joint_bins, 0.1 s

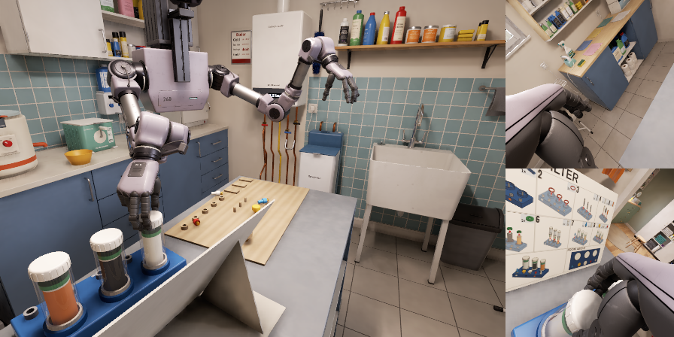R joints 37 1 80 -21 -87 35, 638 -344 180, 0 1 -100, 77 -64 0, 49, tips 13 12 124, 23 75 125, 5 77 125, -12 43 56, -28 40 51. L joints 57 26 95 27 -115 2, 592 425 424, 0 0 -100, -100 0 0, 96, tips 15 12 123, 26 -105 124, 5 -106 125, -16 -106 122, -40 -102 103. Torso joints 795. Base. Camera 1208 -492 496, -74 59 -33, 62 78 1

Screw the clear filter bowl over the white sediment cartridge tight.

128 128 128 128 128 128 89 126 117 133 129 134 130 128 134 131 128 128 128 128 128 128 128 128 128 128 128 128 255 128 128 128 128 128 128 128 128 128 128 128 128 128 128 128 128 128 128 128
